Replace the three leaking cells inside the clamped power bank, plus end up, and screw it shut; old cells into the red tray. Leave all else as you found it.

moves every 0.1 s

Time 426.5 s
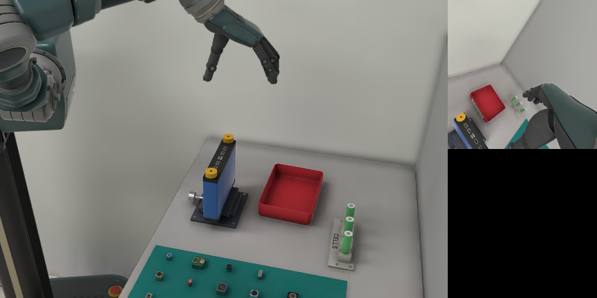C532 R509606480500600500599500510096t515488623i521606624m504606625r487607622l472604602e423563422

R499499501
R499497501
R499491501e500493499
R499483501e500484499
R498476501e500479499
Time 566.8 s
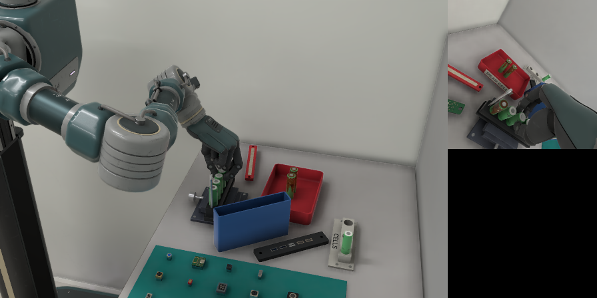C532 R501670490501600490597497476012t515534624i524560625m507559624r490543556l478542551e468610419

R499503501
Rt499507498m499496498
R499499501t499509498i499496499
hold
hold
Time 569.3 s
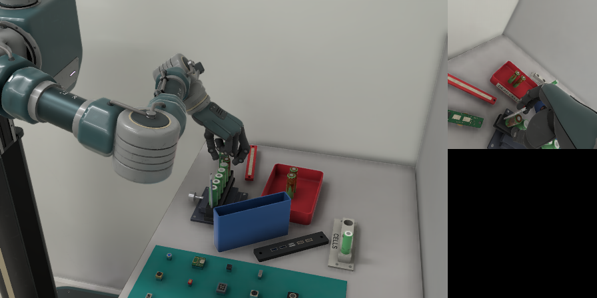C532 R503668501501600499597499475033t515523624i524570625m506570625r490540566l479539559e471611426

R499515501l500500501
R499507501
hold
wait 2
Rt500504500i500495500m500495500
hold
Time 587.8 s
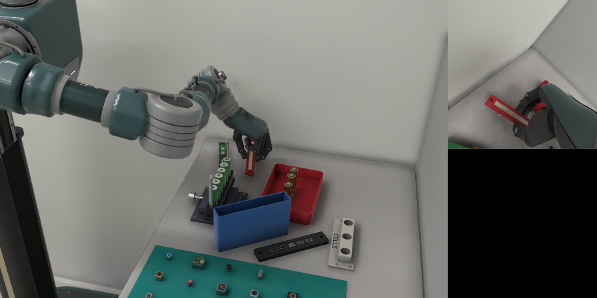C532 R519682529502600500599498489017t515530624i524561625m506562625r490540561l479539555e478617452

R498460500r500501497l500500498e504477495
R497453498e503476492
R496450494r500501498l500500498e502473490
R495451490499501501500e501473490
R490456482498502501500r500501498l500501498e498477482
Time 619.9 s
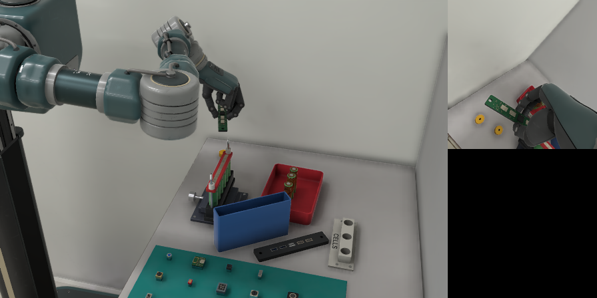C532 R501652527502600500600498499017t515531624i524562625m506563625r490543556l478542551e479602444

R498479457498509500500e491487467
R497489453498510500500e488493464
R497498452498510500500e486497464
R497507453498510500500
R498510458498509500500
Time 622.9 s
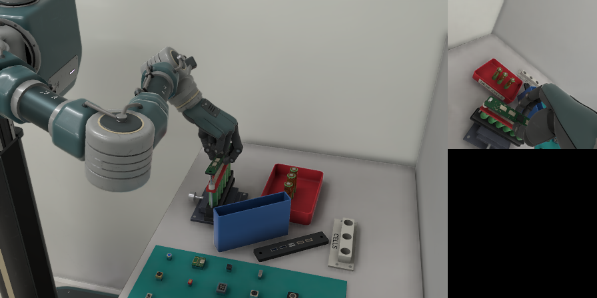C532 R500658488502600499597497474017t516531624i524562626m506562624r490543556l478542551e464605413

R499503501502501499500
hold
R498500501501501500500
hold
hold
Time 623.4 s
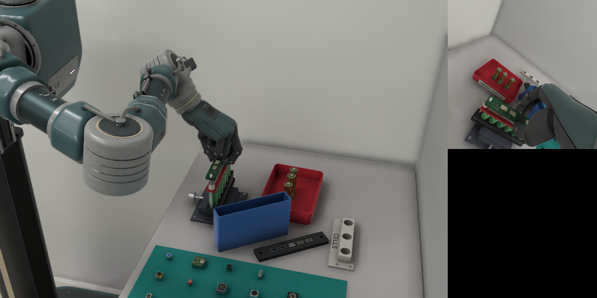C532 R500658488503600501596497472017t515531624i524562626m506563625r490543556l478542551e463606412

R499503502
R499507502
R499508502
R499506501
hold
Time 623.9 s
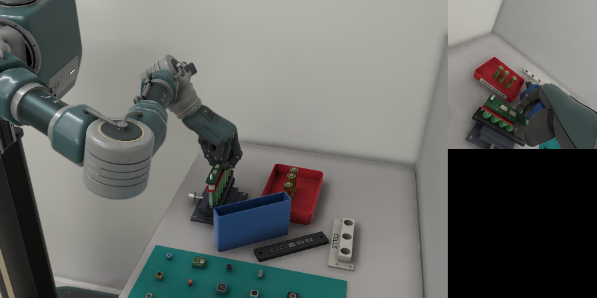C532 R500661488503600501596498473016t515531624i524562626m506563625r490543556l478542551e463608412

hold
R499500501
hold
Rt501511497i499493497m500495498
R499500502t500504499i499498499m500498499
Rt500499500i500501500m500501500
Rt500499500i500501500m500501500
R499499501t500498500i500502500m500502500
Rt500498500i500502500m500502500
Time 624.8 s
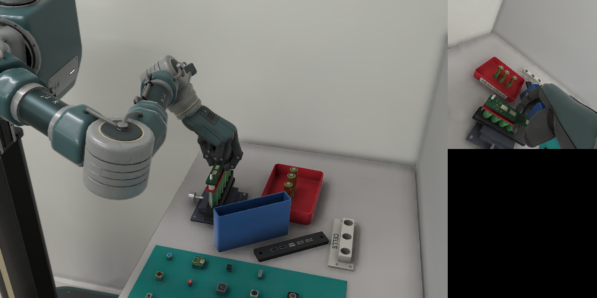C532 R500662488503600501596498473021t515529624i524565625m507565625r490543556l478542551e463608412

Rt500494500i500507500m500506500r500499501l500499501
R499493501t500488500i500512500m500511500r500499502
R500485500t500488500i500512500m500511500r500498506l501498505
R500475499499502500500r500499504l501499503e502484499
R501471497499504500500i500503500r500498506l501499506e502483500
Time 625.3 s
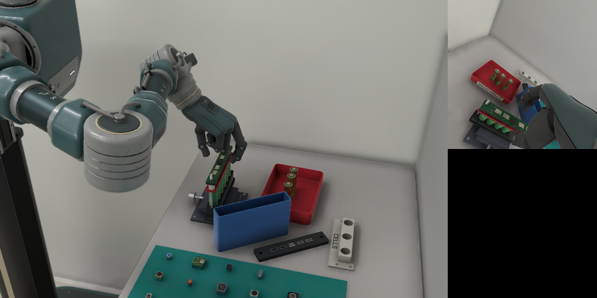C532 R500654487503600501596497471047t515516624i524578625m507578625r490541561l478540555e464604412

R505482493500509500500r500499505e501490501
R509497488500514500500l500499504
R511505485500517501500
R511505484500518501500r500500501
R510505484500518500500e501496501
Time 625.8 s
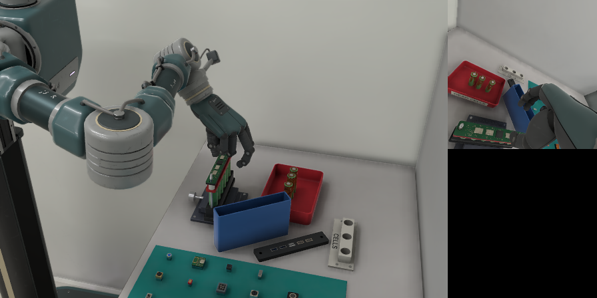C532 R505653480502600501584498446048t515516624i524578626m507578625r490540566l478539559e464603413

R510504485499517500500e502488501
R510503485499517500500e503484503
R510503485499517500500e503486503
R510504485500517501500
R511505485500517501500
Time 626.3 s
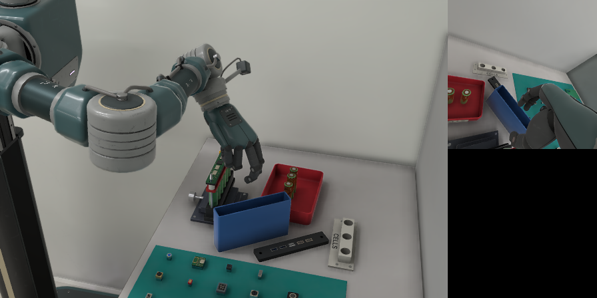C532 R511655471501600499563499422048t515515624i524578626m507578625r490540566l478539559e466598414

R510508485500517500500
R510510485499517500500
R509510487499515500500
R507509490500512500500
R504508493500509500500
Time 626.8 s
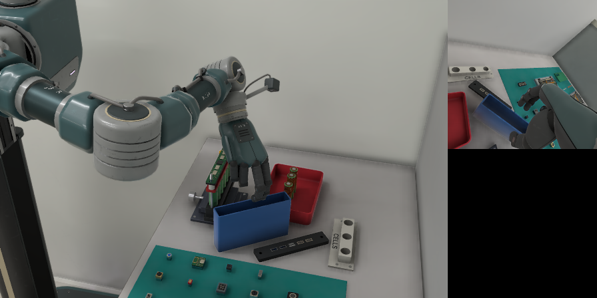C532 R516660463501600499539499408048t515515624i524578626m507578625r490540566l478539559e466602416

R502507496500506500500
R501504499
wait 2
R499499501
R499500501
R499504501
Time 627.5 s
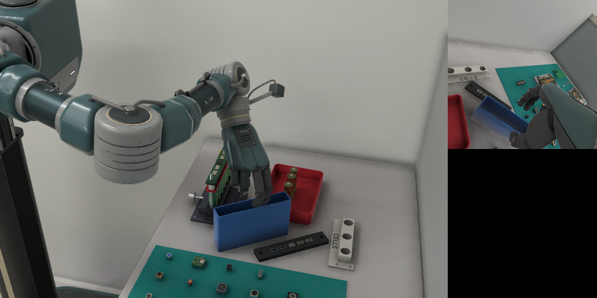C532 R517662462501600499536499407048t515515624i524578626m507578625r490540566l478539559e467604416

R499510501e502498503
R500515501e503495504
R500516501e503494504
R499514501e503494504
R499509501e502496503
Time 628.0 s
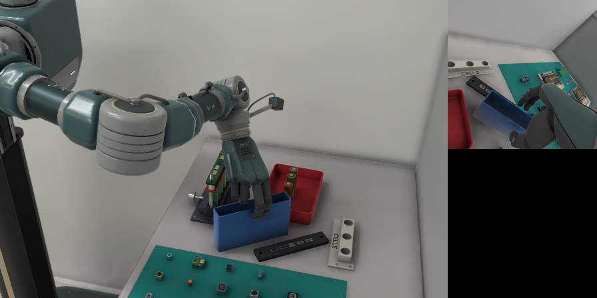C532 R517670462501600499536498407048t515515624i524578626m507578625r490540566l478539559e468601417

R499504501e500498500
hold
hold
hold
Rt500505501i500494500m500495501
Rt500511501i500488500m500489501
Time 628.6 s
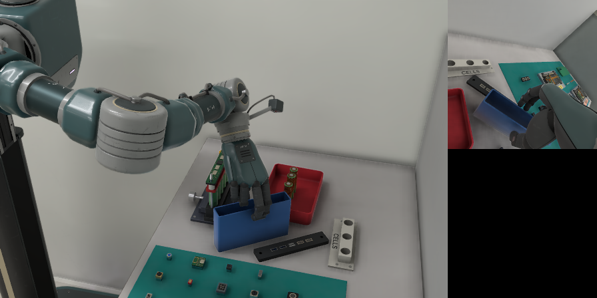C532 R517670462501600499536499407043t515518624i524575626m507576626r490540566l478539559e468601418

Rt500511500i500488500m500488500
Rt500503499i500498499m500498499
Rt501507498i499498499m499498498r500500499l501501499
Rt501513496i499495498m499496497r500500497l501500497
Rt501516496i499492498m500493497
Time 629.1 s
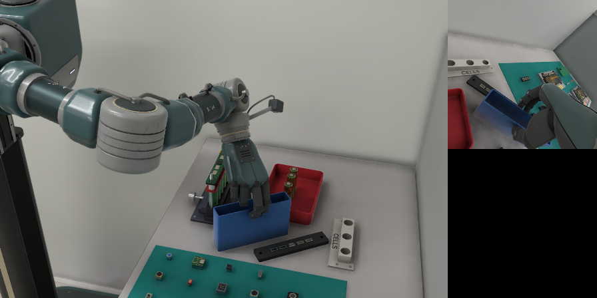C532 R517671462501600499536499407028t515526623i524569625m506569624r490540564l479539558e468601418

Rt501514497m500493498r500500497l501500497
R499495501i499491498m500492498r500500497l501501497
R499489501t501514497
R499478501r500500497l500500498
R499467501t501515496l500500498
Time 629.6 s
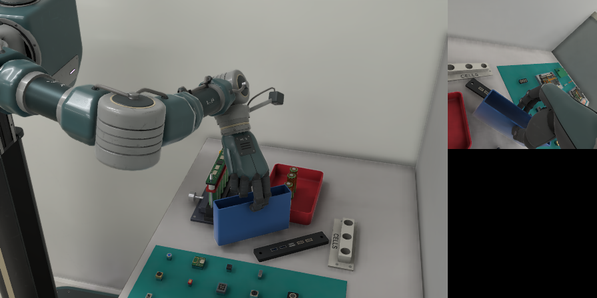C532 R517664462501600499536499407028t515526624i524568625m506568625r490540560l479540554e468599417

R499456502499499500500i499493498r500501497l500500498
R499450503499498500500e497437506
R497447504500497500500e493427508
R496445505500496500500r499501499l500501499e488442506
R494452508500493501500e487459503
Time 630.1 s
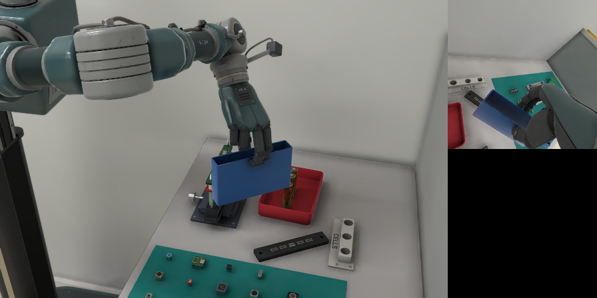C532 R516638464501600499541498409028t515526624i523568625m506568625r490541557l479540552e464573418

R492459511500489501500e488470501
R490470515500485500500r500501499l500501499e490481498
R489482517500483500500
R489490518500482500500
R489494518500482500500
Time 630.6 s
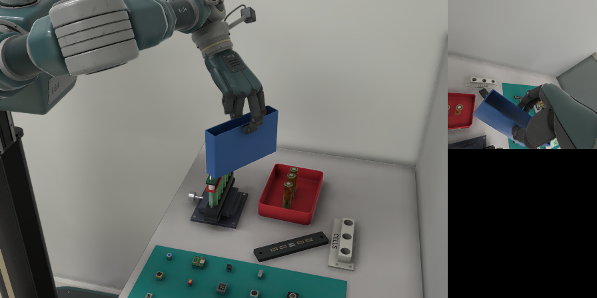C532 R511627472501600499566499425028t515526624i523568625m506568625r490542556l478542551e459563418

R488496518500483500500
R488498518500483500500
R488501518500483500500
R488503517500483500500
R488505517500482499500
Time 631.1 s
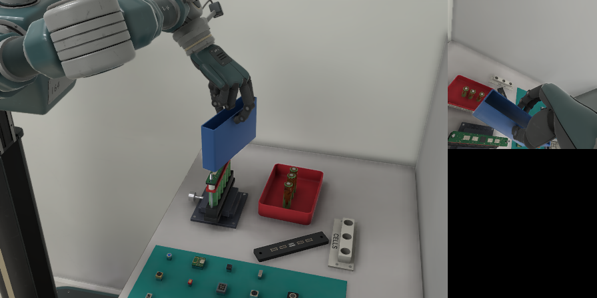C532 R505627480501600499586498449028t515526624i523568625m506568625r490542556l478542551e458563416

R488508517500482500500
R489509517500484500500
R491509515500486500500
R493508512500489500500
R495506508500493500500
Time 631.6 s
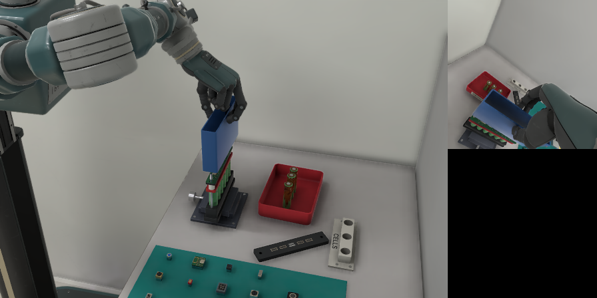C532 R500632488501600499596498473028t515526624i523568625m506568625r490542556l478542551e459566415

R496504505500496500500
hold
hold
hold
R500500501
R500502500500500501500
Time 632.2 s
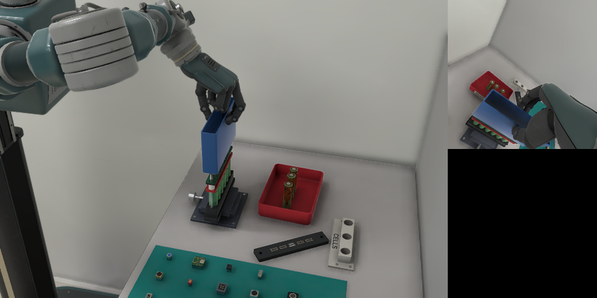C532 R500633488501600499597499476028t515526624i523568625m506568625r490542556l478542551e459567415

R500504500
R500505501
R499505501
R499504501
R499504501500500500500
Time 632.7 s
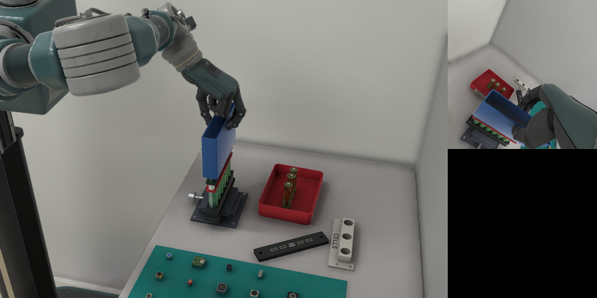C532 R500636488500600499597499476028t515526624i523568625m506568625r490542556l478542551e460569415

R499505502
R499505502
R499504501
R499504501
R499504501
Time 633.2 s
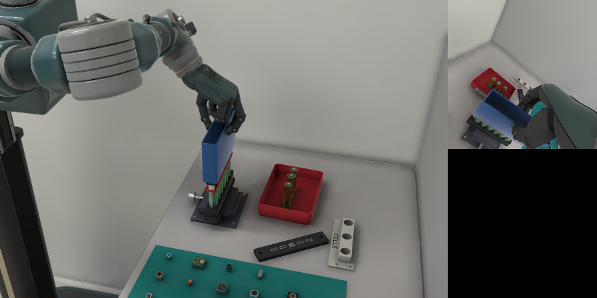C532 R500639488500600499597500476028t515526624i523568625m506568625r490542556l478542551e461571415

R499505502
R499505502
R499505501
R499504501
R499503501
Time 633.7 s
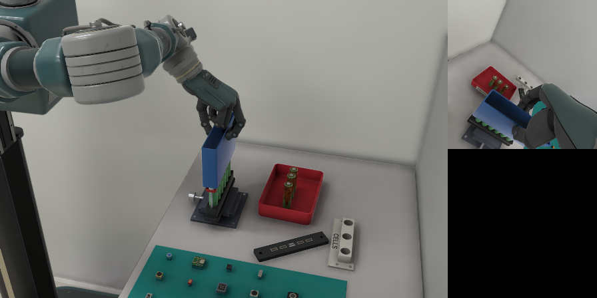C532 R500642488500600499597500476028t515526624i523568625m506568625r490542556l478542551e462572415

hold
hold
hold
hold
R499506501
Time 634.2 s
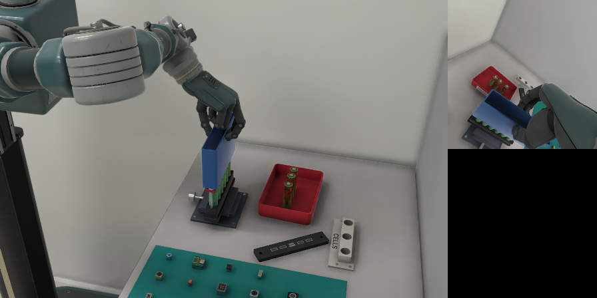C532 R500643488500600499597500476028t515526624i523568625m506568625r490542556l478542551e462573415

R499513501
R500520501
R500523501
R499521501
R499516501e503508501
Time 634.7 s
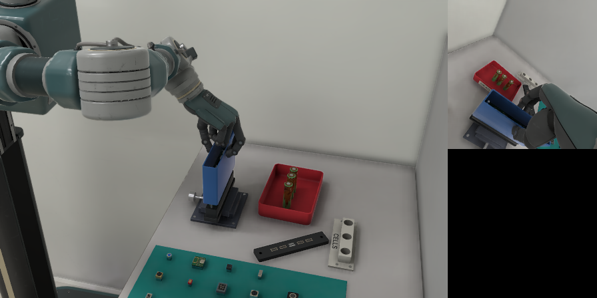C532 R500654488500600499597500476028t515526624i523568625m506568625r490542556l478542551e464579416

R499508501e501503500
Rt500515496i500493499m500494498r500501499
hold
hold
R499499502
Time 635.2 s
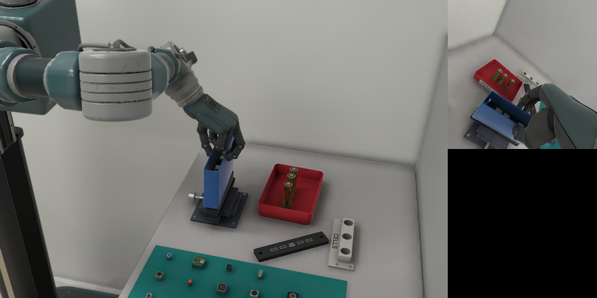C532 R500655488500600499597500476028t514526624i524568625m507568625r490543556l478542551e465580416

R499501502
R499502502
R499503501
R499504501
R499505501
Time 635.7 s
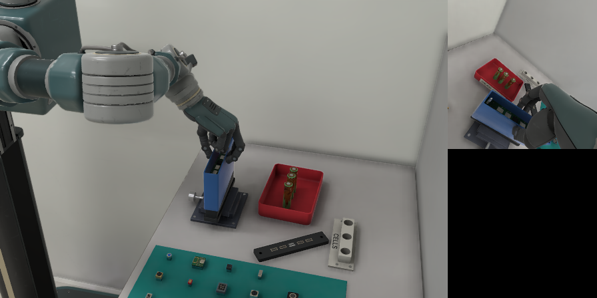C532 R500657488500600499597500476028t514526624i524568625m507568625r490543556l478542551e465581416

R499505501
R499499501
hold
hold
Rt502515496m499493498
hold
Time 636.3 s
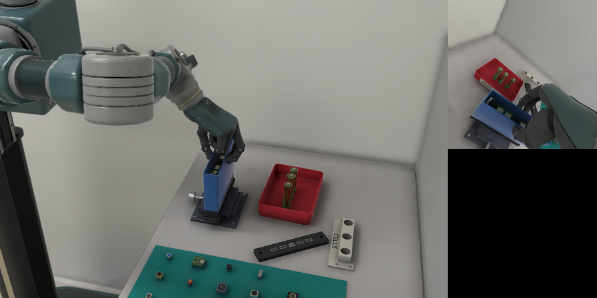C532 R500657488500600499597500476028t514526624i524568625m507568625r490543556l478542551e465582416

hold
R500497502
R500495502
R499495501
hold
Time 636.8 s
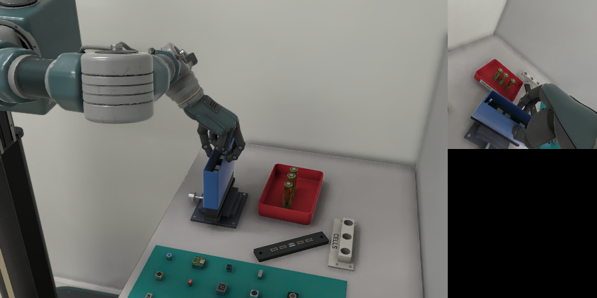C532 R500656488500600499597500476028t515526624i524568625m506568625r490543556l478542551e465581416

hold
hold
hold
R499500502500501499500
R499500502501502498500
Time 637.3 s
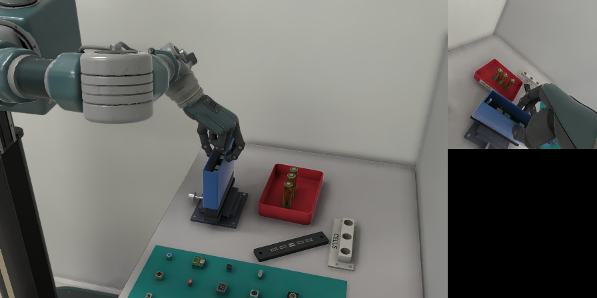C532 R500656488501600500597499475028t515526624i524568625m506568625r490543556l478542551e465581416

R499502502
R499503501
R499504501
R499504501
R499504501i498492498
